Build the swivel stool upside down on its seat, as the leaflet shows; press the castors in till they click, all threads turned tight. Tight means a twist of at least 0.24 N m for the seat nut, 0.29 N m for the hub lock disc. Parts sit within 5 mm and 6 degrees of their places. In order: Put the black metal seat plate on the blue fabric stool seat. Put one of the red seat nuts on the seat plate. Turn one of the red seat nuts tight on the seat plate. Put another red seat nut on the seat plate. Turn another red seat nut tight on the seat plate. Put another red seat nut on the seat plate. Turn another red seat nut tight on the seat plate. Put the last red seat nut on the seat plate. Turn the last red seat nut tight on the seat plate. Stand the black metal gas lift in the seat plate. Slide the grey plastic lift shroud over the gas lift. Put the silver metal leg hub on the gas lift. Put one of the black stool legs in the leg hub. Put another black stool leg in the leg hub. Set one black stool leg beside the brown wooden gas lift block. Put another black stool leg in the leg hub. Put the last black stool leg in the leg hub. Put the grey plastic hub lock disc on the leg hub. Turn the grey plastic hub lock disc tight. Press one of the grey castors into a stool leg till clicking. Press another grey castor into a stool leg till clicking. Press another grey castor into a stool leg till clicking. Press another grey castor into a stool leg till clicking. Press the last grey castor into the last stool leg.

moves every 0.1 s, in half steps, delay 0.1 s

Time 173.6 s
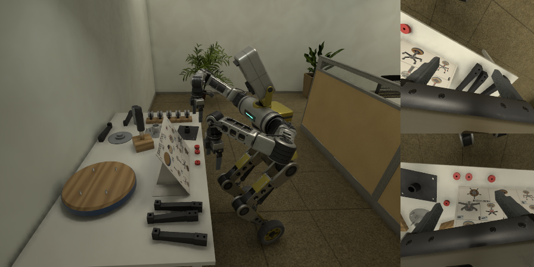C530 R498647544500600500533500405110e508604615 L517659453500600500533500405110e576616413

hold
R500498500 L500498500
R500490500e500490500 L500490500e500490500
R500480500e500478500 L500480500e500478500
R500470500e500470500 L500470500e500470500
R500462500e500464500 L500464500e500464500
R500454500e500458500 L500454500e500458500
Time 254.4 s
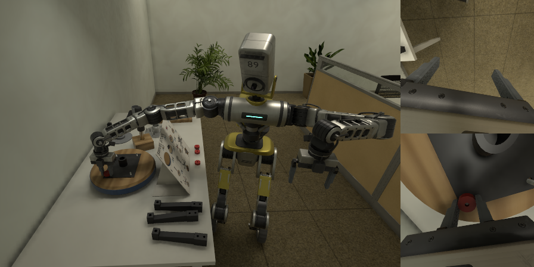C530 R380695469499600500600501495033e441624505 L599639395500600500597500477110e664595423

R500500500500504500519
hold
hold
hold
hold
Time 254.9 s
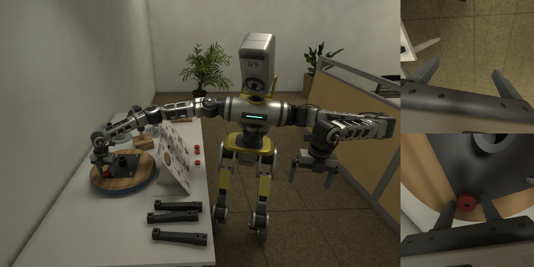C530 R380695469499600500600501493052e441624505 L599639395500600500597500477110e664595423

hold
R501464502
R506430503498500501500
R525422509494500501500
R545432516492500502500
R560434522491500500500
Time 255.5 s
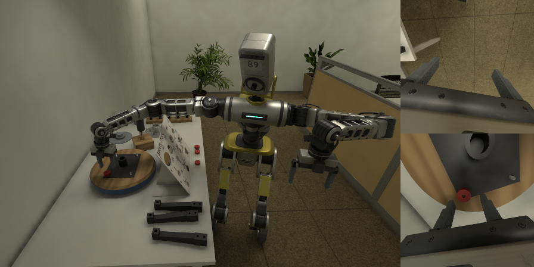C530 R384681471498600497600502493052e441618514 L599639395500600500597500477110e664595423

R570432524491500500500
R573430526489500501500
R575432525489500501500
R575432525489500501500e541464576
R573432526489500501500e543478570
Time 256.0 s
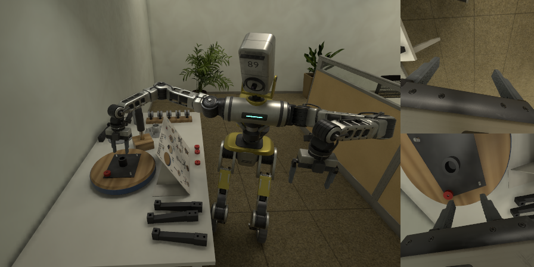C530 R403662478496599489600504493052e448604539 L599639395500600500597500477110e664595423

R573430526488500499500e548478567
R572432527490498499500e548480560
R551452518493498499500
R522480506
hold
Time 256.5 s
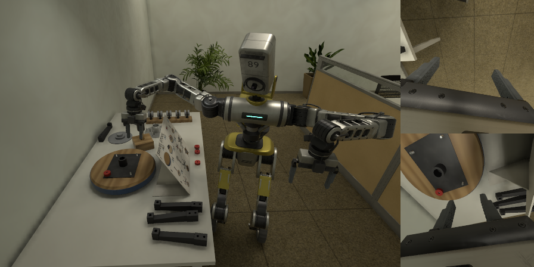C530 R420647484494598480600504493052e460598556 L599639395500600500597500477110e664595423

hold
hold
B498500497
B496500491
B493500484
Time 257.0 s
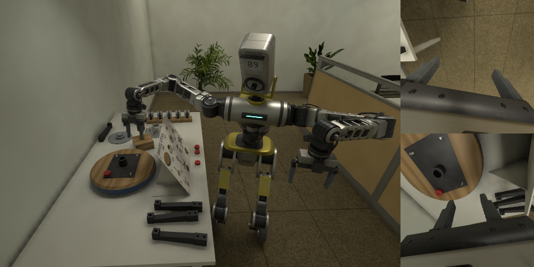C530 R420647485495598480600504492052e460598557 L598639395500600500597500476110e664595423

B490500476
R499500503 L498500501 B487500468
B484501460
B481501454
R501500502 L500500500 B479501448
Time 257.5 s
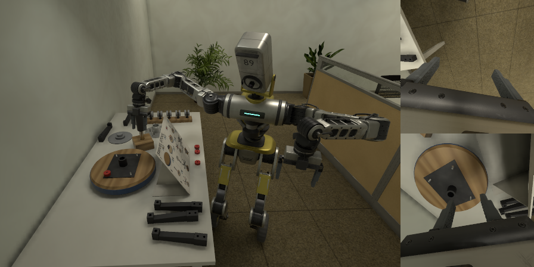C530 R420647510493598481598504481052e468598574 L586639399500600500594500465110e656595420

B477501442
B475502436
B472502432
R501500501500502500500 B471502428
B469502424
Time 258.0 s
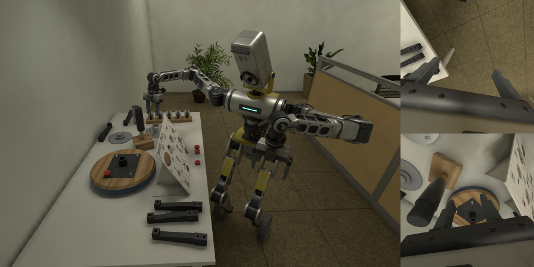C530 R430647559488598483591504458052e490598609 L565639412500600500583500444110e638595415

B468502421
L500500500 B468502420
B468503419
L498500499 B467503418
R500498500 B467503419
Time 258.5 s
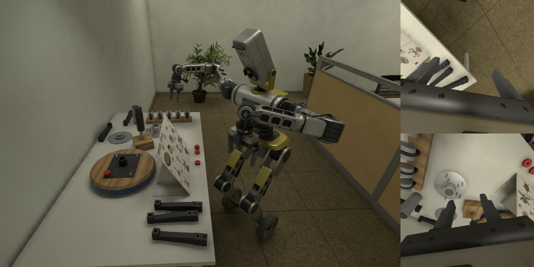C530 R459647616484598488573503432052e531598645 L543639435500600500562500421110e614595416

B468502420
B469502422
B470502424
B471502428
B472502432
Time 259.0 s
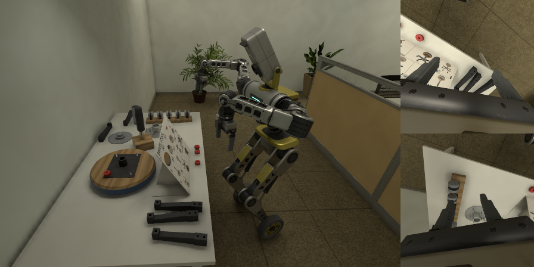C530 R503647662481598493549503413052e581598667 L529639464500600500535500406110e591595424

B474501437
L502500500 B477501442
B479501448
R498500498 L500500498 B482501454
B484501461
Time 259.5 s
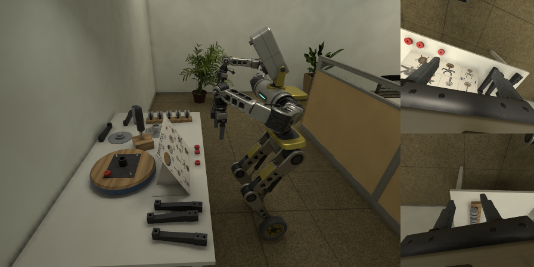C530 R544647685480598497529503404052e623598673 L525639487500600500514500401110e576595435

B487500469
B490500476
R498500498 L500500498 B494500484
B497500491
R498500498 L500502498
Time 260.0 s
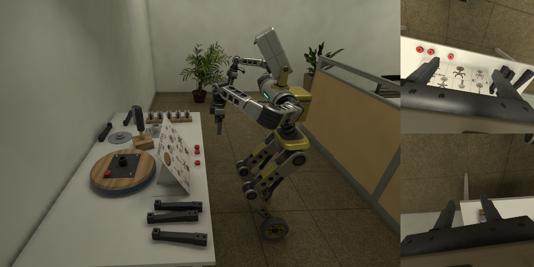C530 R563647692479598499519503402052e643598673 L525639496500600500504500400110e570595441

R498500500500498500500
R500500500
hold
hold
L482532512500502500460
L463566525500504500460
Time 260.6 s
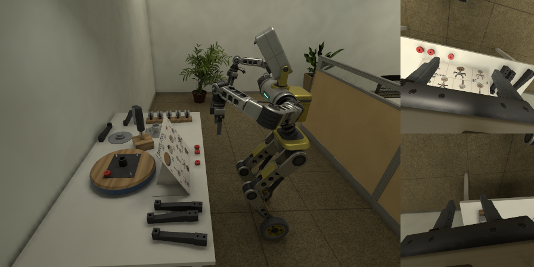C530 R563647693480598499520503402052e643598673 L525639497500600500504500400110e569595441

L456580531500506500460
L456576531500506500472
R500500500 L458576530500506500500
L457576528500506502500e467526534
L455576529500506502500
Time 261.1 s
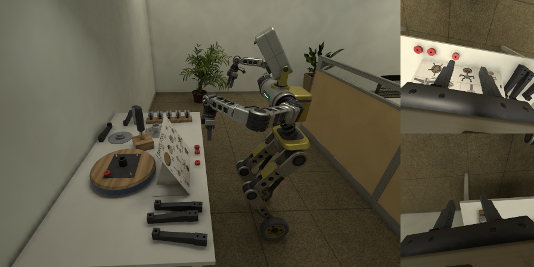C530 R563647693480598499520504402052e643598673 L513659504501600500499500400052e559603449

L456576531500506502500
L458578530500506500500
L459576528500506500500
L468580522
L479578515500502502500e488536527
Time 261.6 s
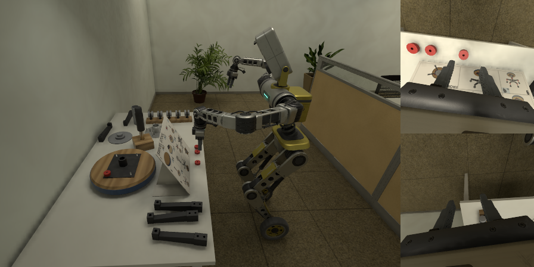C530 R563647693480598499520504402052e643598673 L501680512501600500493500400052e550613461

L489550507500502502500e493520516
hold
hold
L500498500
L500504500
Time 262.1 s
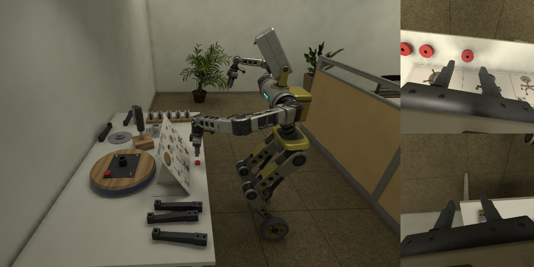C530 R563647693480598499520503402052e643598673 L499691514500600500492500400052e548618465

L500534500500494500500
L500564500500488500500
L500570500500490500500
L500560498500494500500
L502552500
